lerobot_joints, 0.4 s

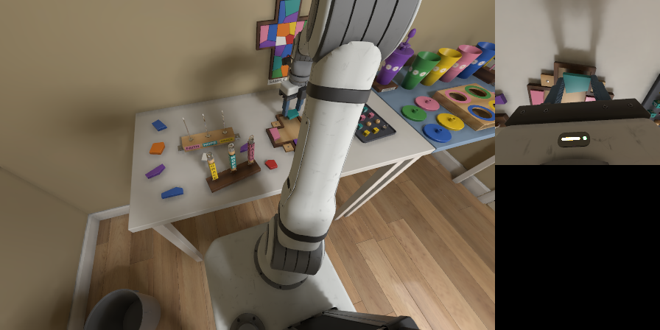R joints 26 19 106 0 55 -37, 504 -213 43, 1 0 -100, 19 -98 0, 52. Torso joints 307. Camera -8 128 527, 54 -18 -82, -31 -95 0
{"j1.pos": 25.7, "j2.pos": 18.7, "j3.pos": 105.6, "j4.pos": 0.1, "j5.pos": 55.3, "j6.pos": -36.9, "grip.pos": 47, "t1.pos": 306.9}

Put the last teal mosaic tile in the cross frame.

{"j1.pos": 25.6, "j2.pos": 19.0, "j3.pos": 105.8, "j4.pos": 0.0, "j5.pos": 54.9, "j6.pos": -37.0, "grip.pos": 41, "t1.pos": 306.9}
